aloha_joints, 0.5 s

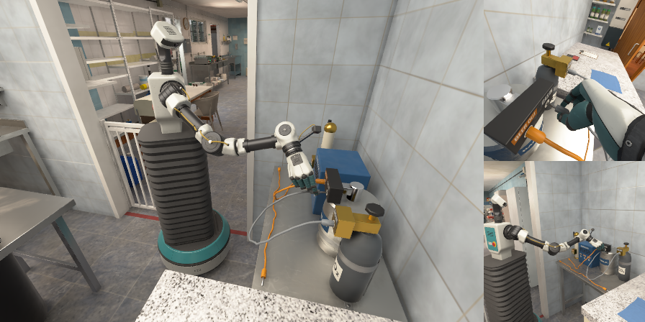R joints 40 47 58 -8 -76 95, 472 -755 266, 39 -28 -88, -36 -92 13, 4, tips 14 34 124, 16 60 125, 6 45 63, -10 41 56, -22 41 51. Torso joints 392. Base. Camera 101 -1275 711, 19 85 -49, 97 -23 -1
[0.692, 0.818, 1.012, -0.144, -1.333, 1.662, 0.04, 0.014, 0.034, 0.124, 0.016, 0.060, 0.125, 0.006, 0.045, 0.063, -0.010, 0.041, 0.056, -0.022, 0.041, 0.051, 0.392, 0.000, 0.000, 0.000]

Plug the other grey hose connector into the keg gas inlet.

[0.763, 0.798, 0.939, -0.168, -1.323, 1.598, 0.00, 0.021, 0.069, 0.107, 0.022, 0.027, 0.107, 0.006, 0.045, 0.062, -0.010, 0.042, 0.056, -0.021, 0.041, 0.051, 0.392, 0.000, 0.000, 0.000]
